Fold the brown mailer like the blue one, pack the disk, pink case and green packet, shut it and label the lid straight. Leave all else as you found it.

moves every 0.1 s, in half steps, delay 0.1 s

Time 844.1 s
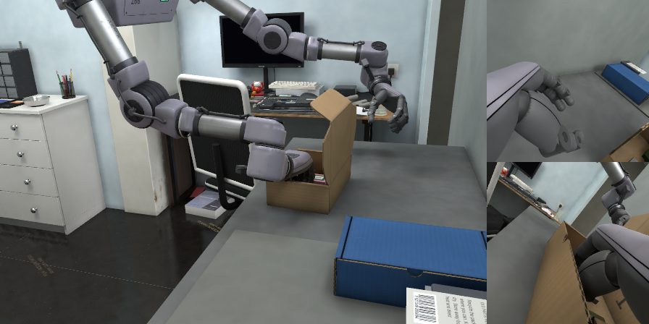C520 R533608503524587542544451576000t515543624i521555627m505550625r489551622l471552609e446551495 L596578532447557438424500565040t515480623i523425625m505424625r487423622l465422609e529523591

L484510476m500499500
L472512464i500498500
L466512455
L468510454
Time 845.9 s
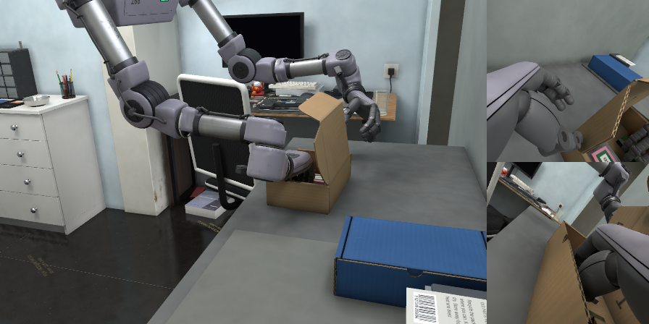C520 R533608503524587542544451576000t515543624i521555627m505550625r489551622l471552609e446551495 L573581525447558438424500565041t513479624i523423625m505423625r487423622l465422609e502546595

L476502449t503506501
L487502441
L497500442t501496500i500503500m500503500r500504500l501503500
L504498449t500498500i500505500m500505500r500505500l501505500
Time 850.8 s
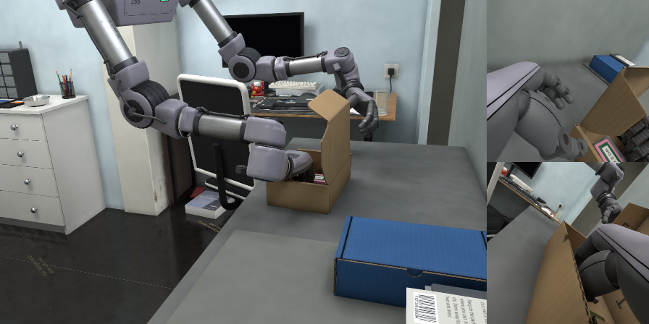C520 R533608503525587542544451576000t515543624i521556627m505550625r489551622l471552609e446551495 L577579535447558438424500565053t516489624i523421626m505420625r486420621l465420609e507544603

hold
Lt500498500
hold
Lt500499500
R493526505
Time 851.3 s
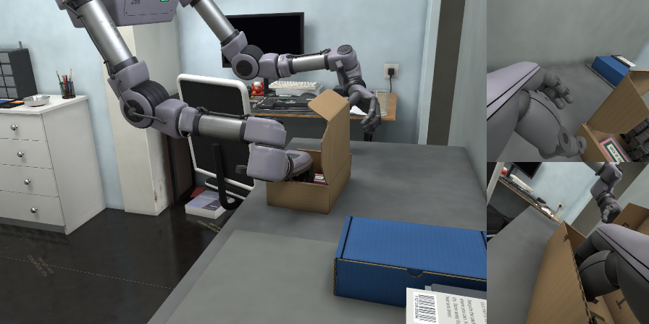C520 R533608503524587542544451576000t515543624i521556627m505550625r489551622l471552609e446551495 L578578536447557438424500565051t515486624i523421626m505420625r486420621l465420609e508543604

hold
L496504501
hold
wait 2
R495502507 L478500516502514486500t500498500i500502500m500501500r500501501l500501500
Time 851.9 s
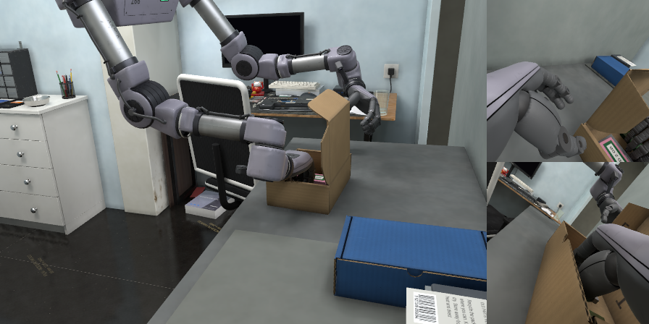C520 R533608503524587542544451576000t515543624i521556627m505550625r489551622l471552609e446551495 L578579536447557438424500565051t515486624i523421626m505420625r486420621l465420609e507543604

R497476505 L456498529501530469500t500495500i500505500m500505500r500504501l501504500
R492442499 L445500537502538463500t500495500i499506500r500505500l501504500
R483418484 L448498531503538465500t500495500i499506500m500504501r500505500l501504500
R473416472 L450498530503538465500t500496500i499506500m500504501r500505500l501504500
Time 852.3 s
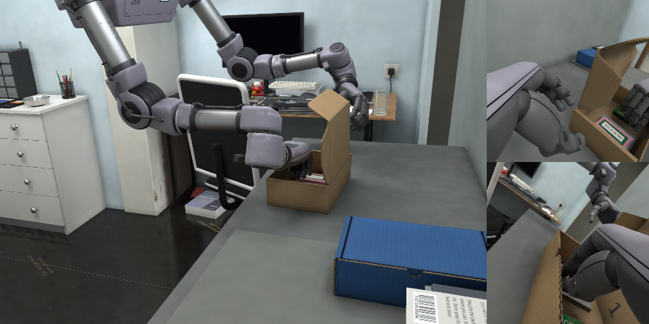C520 R531597502524588540545453576000t515542624i521552626m505550625r489551622l471552609e442552498 L568579543449571452444515581040t515481624i523427626m505425625r487425622l466424609e503546610

R463426459 L446502529503538465500t500496500i499507500m500505500r500505500l501504500
R456452438 L449504520501536465500t500496500i499507500m500506500r500505500l501505500
R448476417 L453504510496536464500t500496500i499507500m500506500r500505500l501504500
R447490409502500502500t500496500i500503500m500506501r499507501l499506501 L459508494488534465500t500495500i499507500m500506500r500505500l501505500
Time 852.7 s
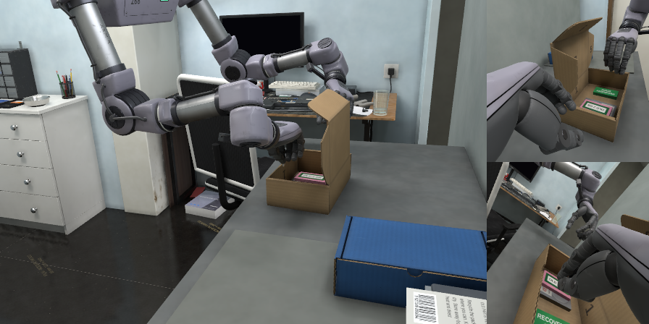C520 R522586490524589540545453576000t515542624i521552626m505550625r489551622l471552609e433554489 L557580548459584465473526593027t515476625i522436626m505432626r487432622l467430609e497548615

R453490410503504506500t500484501i501514501m500515501r498517501l496517501 L461512484482534464500t500495500i499507500m500506500r500505500l501505500
R470486424509514519500t500477500i502520500m500525500r498519500l496521500 L462514478482534464500t500495500i499507500m500506500r500505500l501505500
R488484437513526530500t500480500r498519499l497514499 L464514475482532464500t500495500i499507500m500506500r500505500l501505500
R499484445516532538500i501512499r499511499l499507499 L465514473481532467500t500495500i499507499m500506499r500505500l501505500
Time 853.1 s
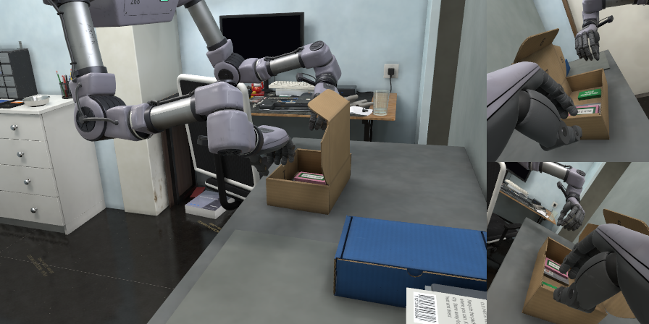C520 R515583473517589543558456568035t515521625i523570626m505573626r487572622l467572610e426552473 L550582544474589462506541591013t515470625i521445626m505440626r488438622l468436609e491550613

R502488447516534540500m500504500l499505499 L465514471483532468500t500495500m500506500r500506500l501505500
R510488450518534538500 L465514455486524476500t500495500m500506500r500506500l501506500
R519488452520534535500 L463514435492514485500t500494500m500505500r501506500l501506500
R532492457521534533500l500501500 L463514419497506492500t500494500m500504500r501506500l501506500
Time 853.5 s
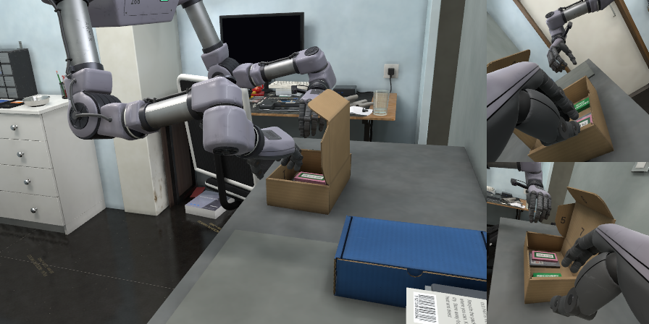C520 R518580461503584554586470542045t515516624i523577625m505577626r487577622l466577609e427549466 L541586532484588456530547583000t515463625i521449625m505448626r489446622l470444610e486553604

R542494459525536528500 L461512407t500494500
R549494462526538526500 L463510405t500498499i500501500m500501499
R551496464526538526500 L463512407500500500500t501491497i500505499m500503499l500501500
R553498465526538526500 L471524420t502482493i499510496m500505498
